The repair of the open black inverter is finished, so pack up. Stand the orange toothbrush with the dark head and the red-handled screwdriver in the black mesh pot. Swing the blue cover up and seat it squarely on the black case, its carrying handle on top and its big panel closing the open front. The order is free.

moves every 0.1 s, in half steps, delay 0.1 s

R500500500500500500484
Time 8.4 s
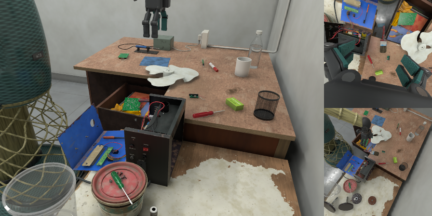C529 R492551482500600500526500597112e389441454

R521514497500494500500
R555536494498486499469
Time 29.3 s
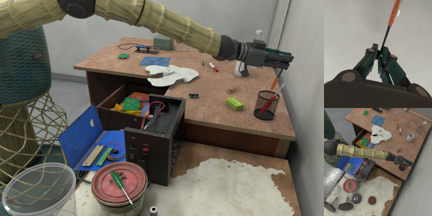C529 R608567462599517500503486599013e444515429

R500500500
hold
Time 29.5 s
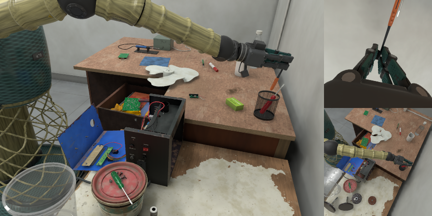C529 R608567462599517500503486599013e444515429

hold
R500534500
R499568502
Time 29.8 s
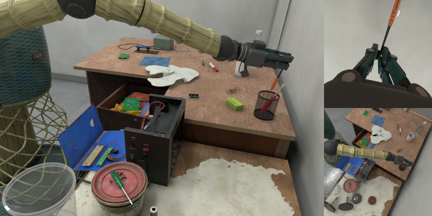C529 R608567462599517500503486599013e444515429

R499584502
R501580498e509560488
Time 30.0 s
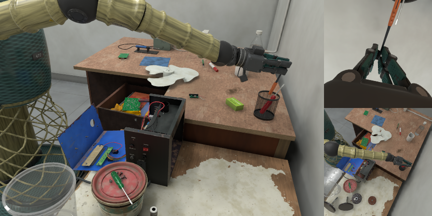C529 R608577462598518500503486599013e446523428

R498574499e511560490
R498568499e508552494
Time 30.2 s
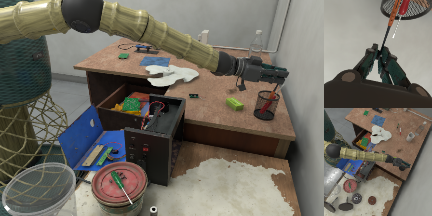C529 R608583462598517500503486599013e446526428

R500552500e505540497
R500534500e502528499
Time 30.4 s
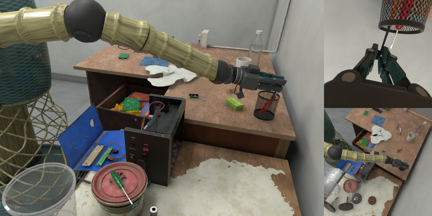C529 R608591462598517500503486599013e447532427

R498518499
R498508501500500500514
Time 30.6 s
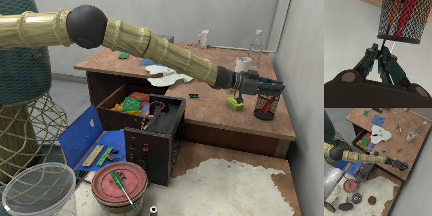C529 R608595462599517500503486599013e448535427

hold
hold
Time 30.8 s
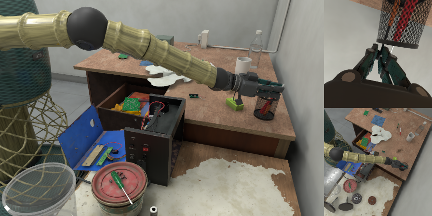C529 R608596462599517500503486599013e448536427

hold
hold
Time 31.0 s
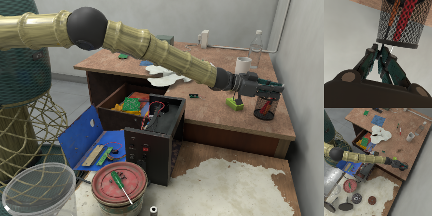C529 R608596462599517500503486599013e448536427

hold
hold
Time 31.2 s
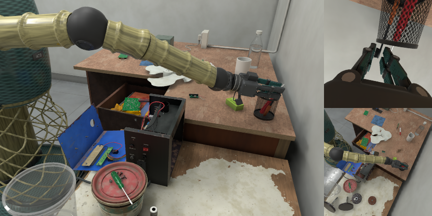C529 R608596462599517500503486599026e448536427

hold
R500500500
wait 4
R498496499
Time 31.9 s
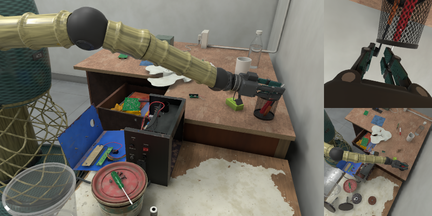C529 R608596462599517500503486599027e448536427

hold
hold
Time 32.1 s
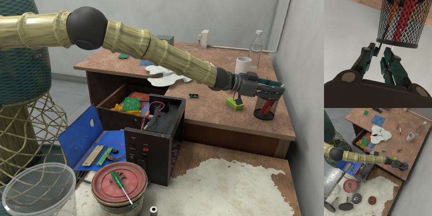C529 R608596462599517500503486599027e448536427

hold
hold
R500492500e500492500
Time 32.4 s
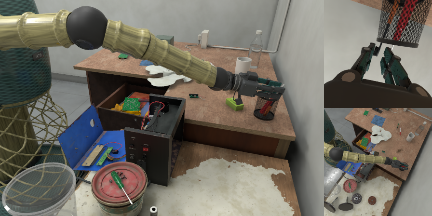C529 R608596462599517500503486599027e448536427

R500478500e500478500
R500462500e500464500
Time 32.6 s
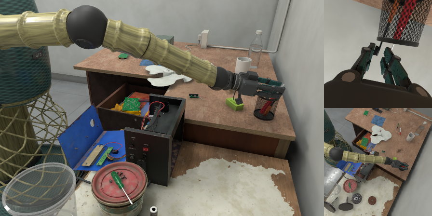C529 R608594462599517500503486599027e448535427

R500452500e500454500
R500444500e499446502
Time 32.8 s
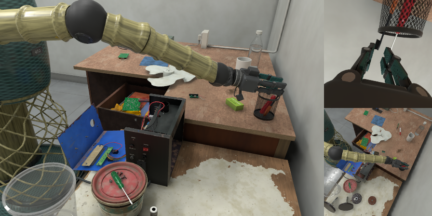C529 R608590462599517500503486599027e448531427

R499444502e498446501
R499454502e500454500
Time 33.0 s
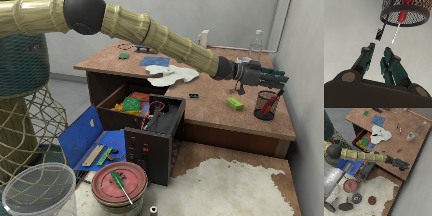C529 R608583462599517500503486599027e448525427

R500460500e500458500
R500458500e500458500
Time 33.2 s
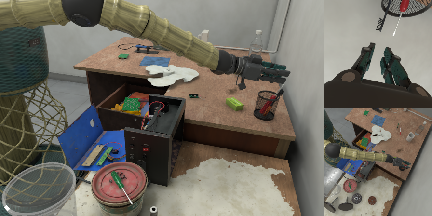C529 R608577462599517500503486599027e448518427

R498460499e500460500
R498466499e500466500
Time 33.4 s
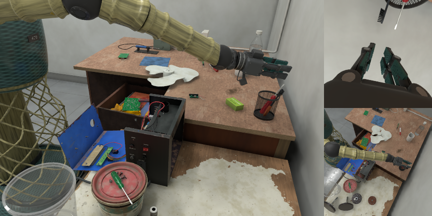C529 R608574462599517500503486599027e447515427

R500470500e500470500
R500470500e500468500
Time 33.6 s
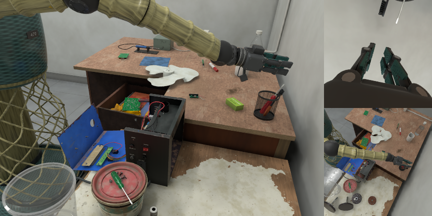C529 R608570461599517500503486599027e447512427

R499472502e502470499
R499482502e502482499
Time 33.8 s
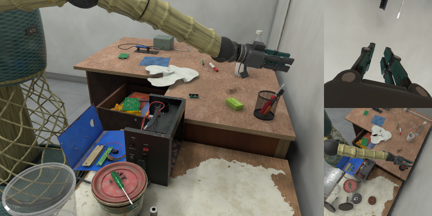C529 R608567461599517500503486599027e447508427

Re500494500
hold
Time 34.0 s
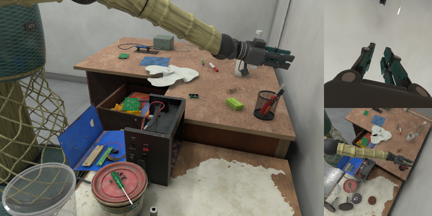C529 R608566462599517500503486599027e448506427

R500498500
hold
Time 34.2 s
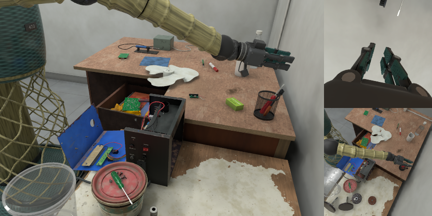C529 R608566462598517500503486599027e448506427

hold
R456508501509502498500
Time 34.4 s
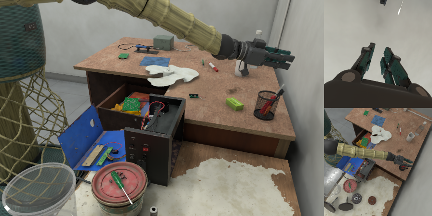C529 R608565462599517500503486599027e448506427

R411516500518502494500e469474411
R393512499521502491500e464484400
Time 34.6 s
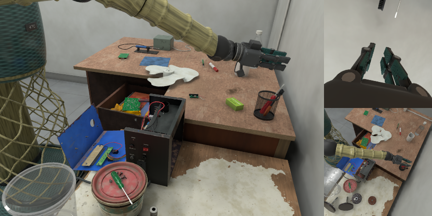C529 R602567462599516499504482598027e447504424

R395512499521502491497e464492410
R398516504521502491497e464502416
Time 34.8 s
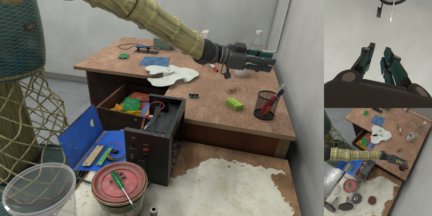C529 R589568461599513500504474596027e443502413

R398516504521502491500
R394516501521502491500
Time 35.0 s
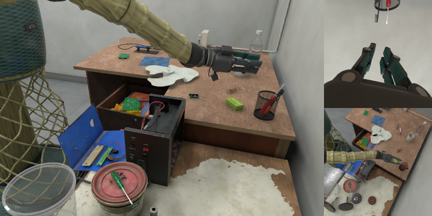C529 R578570462599510500504466594024e439501404

R394516501521502491500
R396516502521502491500e465526435
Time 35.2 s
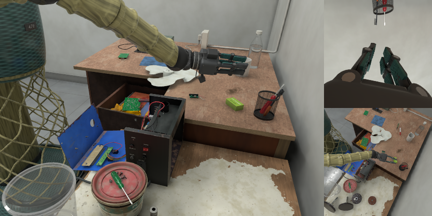C529 R567572461600508499504459591024e435502396

R396516502523502491500e465530437
R394516501523502491500e464530441
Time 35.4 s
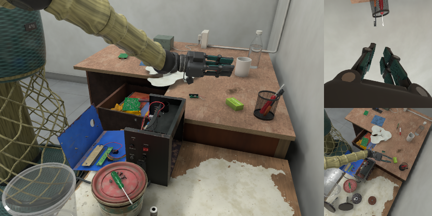C529 R555574461600505499503451587024e432504389

R394516501521502491500e465534445
R396516504521502491500e469538453
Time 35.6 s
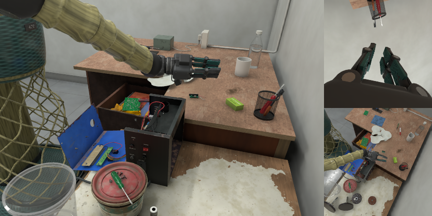C529 R543575461600503499503444583024e428507382

R396516504521502491500e470538457
R394518501521502491500e469540459
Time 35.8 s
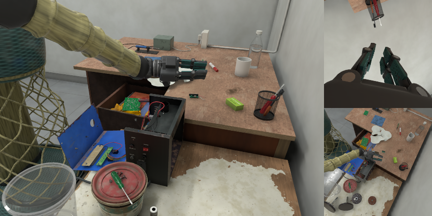C529 R532577461600500498502437578024e424511377

R392520501521502491500e469546461
R394514501521504489500e470548465
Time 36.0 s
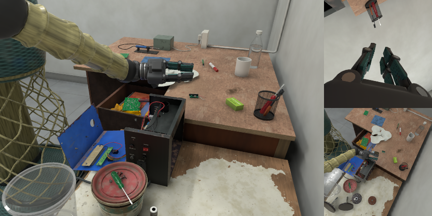C529 R520579461600497497500431573024e421515372

R396518504521504491500
R396518502521502491500
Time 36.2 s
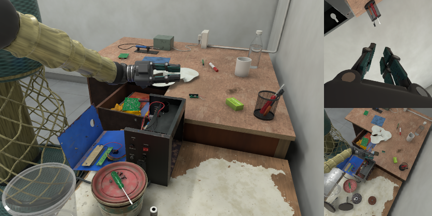C529 R509581461600495495499426567024e418520368

R395512499521502489500e472548474
R394518503521504491500e473558476
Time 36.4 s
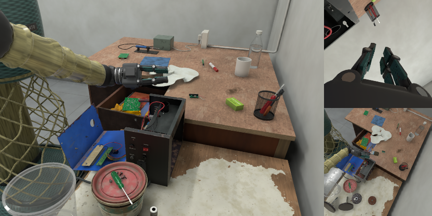C529 R498582461600492494497421561024e414524365

R394518501521504491500e474558481
R394518501521504491500e475560485
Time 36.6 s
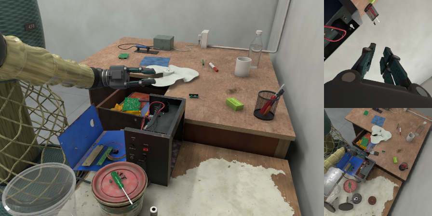C529 R486584461599490492496416554024e411530362

R395518499519502490500e474560489
R395518499519502490500
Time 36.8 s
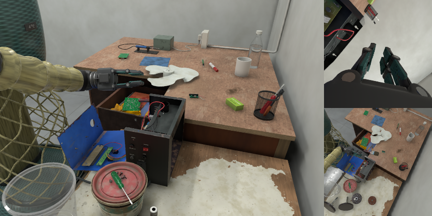C529 R474586460599488490494412547024e408536360

R393518497521504491500
R394518493521504491500
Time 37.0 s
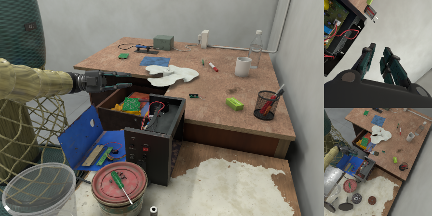C529 R463588460598486489492409541024e405542359

R395520491521502491500
R396520487519502490500e463562492
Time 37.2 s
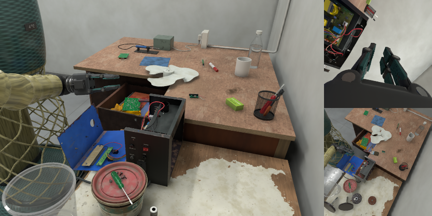C529 R452590459598485487490406533024e402548358

R396520485519504490500e459564489
R397522482519504490500e455562490
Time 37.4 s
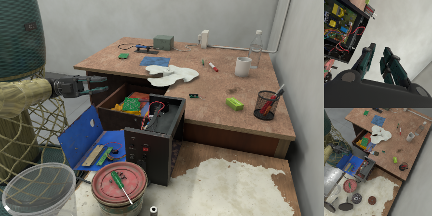C529 R440592457597483485488404527024e398554356

R397522482519504490500e434572483
R402526481519504492500e413578477
